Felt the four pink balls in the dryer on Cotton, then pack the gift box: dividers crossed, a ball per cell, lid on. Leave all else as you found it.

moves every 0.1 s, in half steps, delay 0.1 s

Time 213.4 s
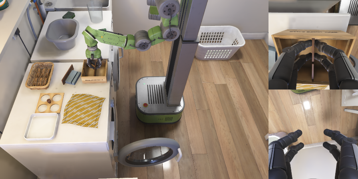C552 R558774675500600503401500514051t518467646i518533647m482533647r482467646e541719599 L438748494497600500600503501000t518507646i518492646m482493646r482507646e515703502

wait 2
L503504499t500483491i500526485m500525486r500475486
Lt500495498i500508497m500508497r500492497
L502502501t500501500i500499500m500499500r500501500
Lt500501500i500499500m500499500r500501500
L503502499t500502500i500499500m500499500r500501500
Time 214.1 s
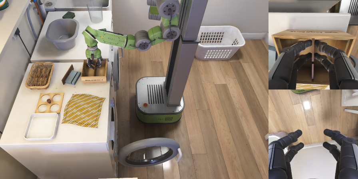C552 R558774675500600503401500514051t518467646i518533647m482533647r482467646e541719599 L438748494497600500600503501002t518508646i518491647m482491647r482509647e515703502

L503500499t500502500i500498500m500498500r500502500
Lt500506500i500494500m500494500r500506500
L502494501t500512499i500488499m500488499r500513499
L503488499t500516500i500484500m500484500r500516500
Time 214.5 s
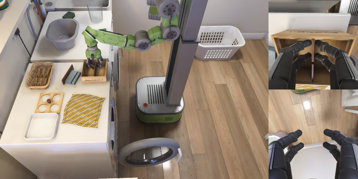C552 R558774675500600503401500514051t518467646i518533647m482533647r482467646e541719599 L438748494497600500600503501010t518513646i518487647m482487647r482513646e515703502

L501478498t500513500i500487500m500487500r500513500
L498450499
L489428499
L454440492501510498500
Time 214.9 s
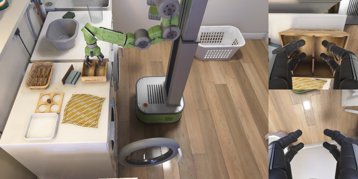C552 R558773675500600503401500514051t518467646i518533647m482533647r482467646e541719599 L438741494497600500600503501039t518528646i518473647m482473647r482527646e514701502

Re500498500 L417468485501518498500e408470487
L392490480499522497500
L384502478499524497500
L384506478500524500500
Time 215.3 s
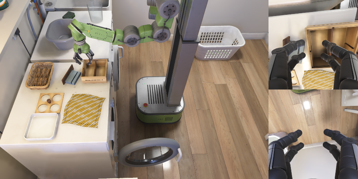C552 R558773676500600503401500514051t518467646i518533647m482533647r482467646e541719599 L420735491499600500599501489040t518528646i518472647m482472647r482528646e498693500

L394504481499524502500
L417502485499520502500
L441500490498514503500
L471500495
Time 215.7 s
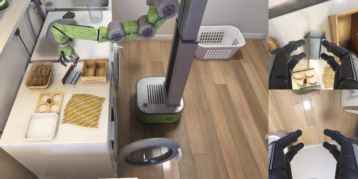C552 R558773675500600503401500514051t518467646i518533647m482533647r482467646e541719599 L400736487501600500597499474040t518528646i518472647m482472647r482528646e477683496

hold
L500500500501500503500
hold
hold
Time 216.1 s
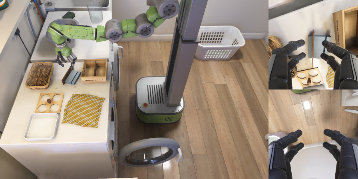C552 R558774675500600503401500514051t518467646i518533647m482533647r482467646e541719599 L398736486500600500596500473040t518528646i518472647m482472647r482528646e474680496

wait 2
L504504500t500496500i500506500m500505500r500495500
L504512500
L503526499t500496500m500505500
L502534501t500496500i500506500m500505500r500496500
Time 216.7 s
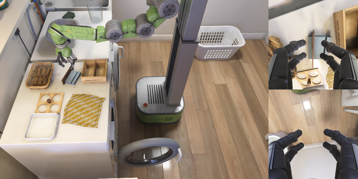C552 R558774675500600503401500514051t518467646i518533647m482533647r482467646e541719599 L398738486500600500596500473034t518525646i518476647m482475647r482524646e474681496

L503534499t500496500i500506500m500505500r500496500
L503530499t500496500i500506500m500505500r500496500
L503522499t500496500i500506500m500505500r500496500
L502516501t500496500i500506500m500505500r500496500
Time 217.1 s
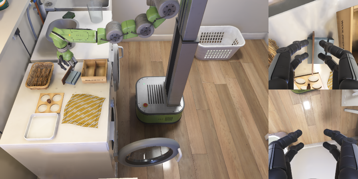C552 R558773675500600503401500514051t518467646i518533647m482533647r482467646e541719599 L398745486500600500596500473022t518520646i518482647m482481647r482520646e475684496

L502508501t500496500i500506500m500505500r500496500
Lt500496500i500506500m500505500r500496500
Lt500496501i500506500m500505500r500496501
Lt500496500i500506499m500506499r500496500
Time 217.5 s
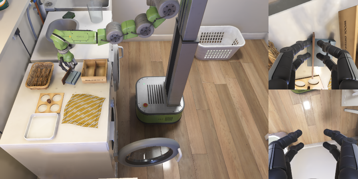C552 R558774675500600503401500514051t518467646i518533647m482533647r482467646e541719599 L398747486500600500596500473011t518516646i518489647m482487647r482516646e475684496

Lt500495500i500506500m500506500r500495500
Lt500495500i500504500m500505500r500494500
Lt500499500i500501500m500505500
Lt500495497i500510495m500507496r500492496
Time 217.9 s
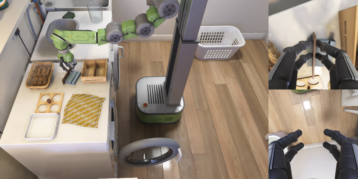C552 R558773675500600503401500514051t518467646i518533647m482533647r482467646e541719599 L398747486500600500596500473002t518511647i518493648m482492647r482511647e475684496

Lt500485492i500524486m500521488r500479488
L503500499t500476487i500534477m500531479r500468479
Lt500475486i500535475m500533477r500466478
Lt500476486m500532478r500467479
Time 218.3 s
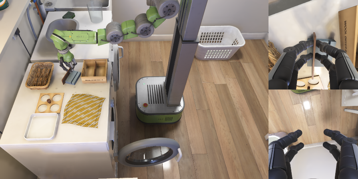C552 R558774675500600503401500514051t518467646i518533647m482533647r482467646e541719599 L398748486500600500596500473000t518509646i518495646m482494646r482509646e475685496

L503490499
L503478499
L503456499
L502432501
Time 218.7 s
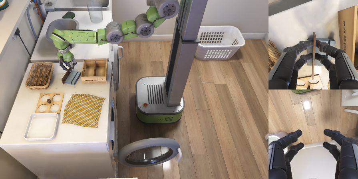C552 R558773675500600503401500514051t518467646i518533647m482533647r482467646e541719599 L398745486500600500596500473000t518509646i518495646m482494645r482509646e475683496

L509422500500492500500
L519432499500476500500e509480500
L529456498501460498500e514498499
Re500500500 L536480497501446498500e525506500
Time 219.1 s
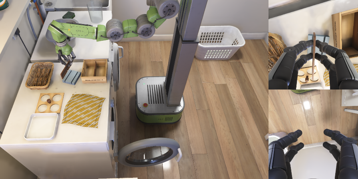C552 R558774675500600503401500514051t518467646i518533647m482533647r482467646e541719599 L399732486499600500598501480000t518509646i518495646m482494645r482509646e476680496

L540496498500438500500
L540500498500434500500
L540500498500434500500
L540500498501434498500
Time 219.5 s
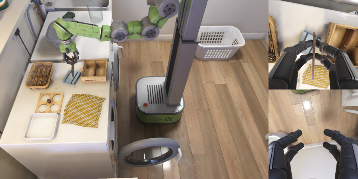C552 R558774675500600503401500514051t518467646i518533647m482533647r482467646e541719599 L407730486499600500598501522000t518509646i518495646m482494645r482509646e482682496

L539500497501436498500
L536498497500436500500
L538498498500434500500
L538498498500434500500
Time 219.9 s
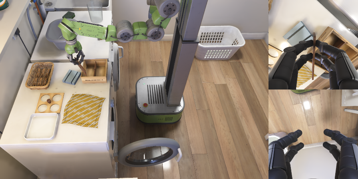C552 R558774675500600503401500514051t518467646i518533647m482533647r482467646e541719599 L415730486499600500574501568000t518509646i518495646m482494645r482509646e492682497

L539500497501436498500e530504501
L540500498501436498500
L540500498500436500500
L540498498500434500500
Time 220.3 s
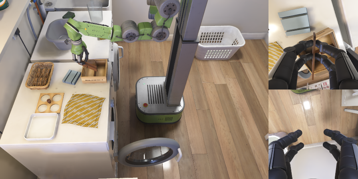C552 R558774675500600503401500514051t518467646i518533647m482533647r482467646e541719599 L422730485499600500540500591000t518509646i518495646m482494645r482509646e497683497

L536502497500444500500
L526510499501462498500
L516514500501478498500
L507508499
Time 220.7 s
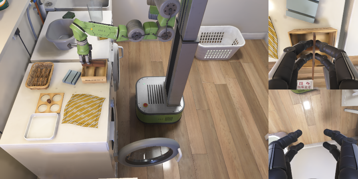C552 R558774675500600503401500514051t518467646i518533647m482533647r482467646e541719599 L429731485499600500503500600000t518509646i518495646m482494645r482509646e504682498

hold
hold
hold
L502502497500498500500
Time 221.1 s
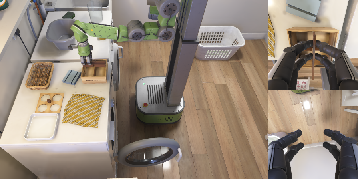C552 R558774675500600503401500514051t518467646i518533647m482533647r482467646e541719599 L430732485500600500498500600000t518509646i518495646m482494645r482509646e505683498

L501508494502498501500
L501514494502498501500
L502518497
L503520499
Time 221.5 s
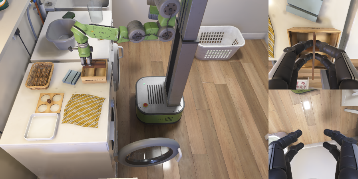C552 R558774675500600503401500514051t518467646i518533647m482533647r482467646e541719599 L430734484500600501497499600000t518509646i518495646m482494645r482509646e505683498

L503516499
L502508501
hold
hold
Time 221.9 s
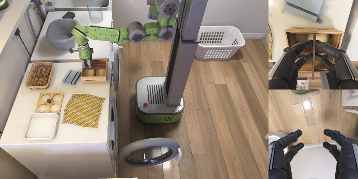C552 R558774675500600503401500514051t518467646i518533647m482533647r482467646e541719599 L430737484500600501497499600000t518509646i518495646m482494645r482509646e505685498

L501500498
hold
L503500499
L503510499
L503524499
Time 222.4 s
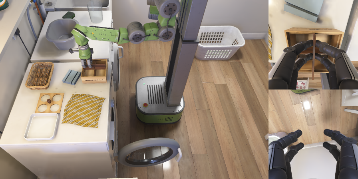C552 R558774675500600503401500514051t518467646i518533647m482533647r482467646e541719599 L430737484500600501497499600000t518509646i518495646m482494645r482509646e505686498

L503534499
L501536498
L500534500
L503528499
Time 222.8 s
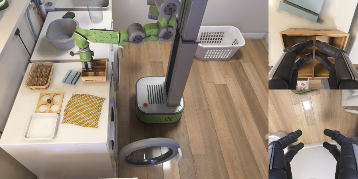C552 R558774675500600503401500514051t518467646i518533647m482533647r482467646e541719599 L430743484500600501497499600000t518509646i518495646m482494645r482509646e505688498

L503520499
L503516499502500501500
hold
hold
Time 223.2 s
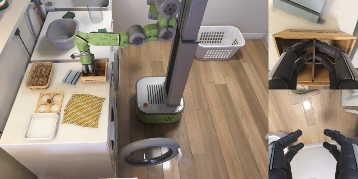C552 R558774675500600503401500514051t518467646i518533647m482533647r482467646e541719599 L429748484499600501497499600000t518509646i518495646m482494645r482509646e505690498

hold
Lt500482491i500528483m500525486r500475486
Lt500494497i500510495m500509496r500491496
L503500499t500501500i500499500m500499500r500501500
Lt500501500i500499500m500499500
Lt500501500i500499500m500499500r500501500
L503498499t500502500i500498500m500498500r500501500
Lt500506500i500493500m500493500r500505500
